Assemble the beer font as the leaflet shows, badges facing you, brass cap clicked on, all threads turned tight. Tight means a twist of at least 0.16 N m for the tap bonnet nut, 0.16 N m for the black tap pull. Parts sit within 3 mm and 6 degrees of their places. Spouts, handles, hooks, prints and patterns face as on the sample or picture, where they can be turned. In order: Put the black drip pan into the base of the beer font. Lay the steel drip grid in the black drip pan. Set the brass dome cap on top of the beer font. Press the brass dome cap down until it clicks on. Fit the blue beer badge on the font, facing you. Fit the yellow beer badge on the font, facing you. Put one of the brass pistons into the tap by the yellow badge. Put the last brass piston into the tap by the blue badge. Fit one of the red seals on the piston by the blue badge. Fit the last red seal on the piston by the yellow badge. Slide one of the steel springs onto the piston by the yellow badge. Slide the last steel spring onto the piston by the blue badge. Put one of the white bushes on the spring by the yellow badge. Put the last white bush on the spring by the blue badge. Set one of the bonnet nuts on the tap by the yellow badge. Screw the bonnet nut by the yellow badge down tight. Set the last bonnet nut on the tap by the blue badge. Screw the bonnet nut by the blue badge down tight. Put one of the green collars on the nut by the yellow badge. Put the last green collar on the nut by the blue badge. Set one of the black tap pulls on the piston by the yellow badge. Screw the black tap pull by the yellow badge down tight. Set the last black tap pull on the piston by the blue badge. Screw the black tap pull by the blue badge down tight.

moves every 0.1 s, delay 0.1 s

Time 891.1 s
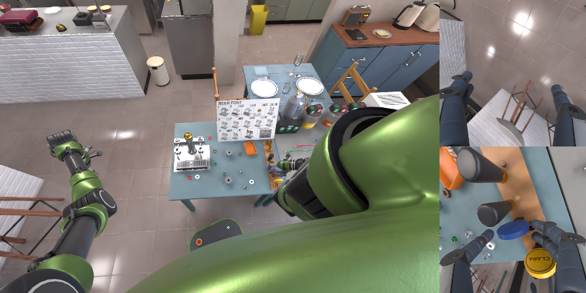C560 R586746343468594511589534469062t500459646i512539647m488539647e565654282 L334696340467588535531545416126t500575645i512426647m488426647e403634269 E477560

hold
hold
hold
R499500499
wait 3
R501499500t500504500i500496500m500496500
Rt500505500i500495500m500495500
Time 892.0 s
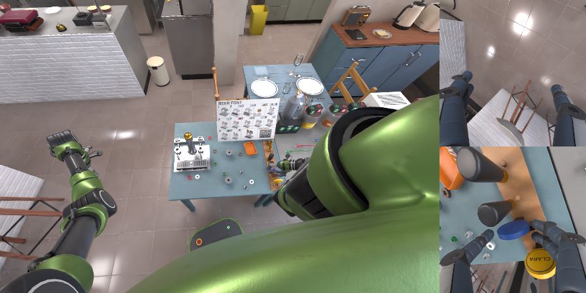C560 R585746343468594511589534469061t500460646i512538647m488539647e565654282 L334696340467588535531545416126t500575645i512426647m488426647e403634269 E477560

Ri500495500m500495500
Rt500505500i500495500m500495500
Rt500504499i500497500m500497500
Rt500512498i500491499m500491499
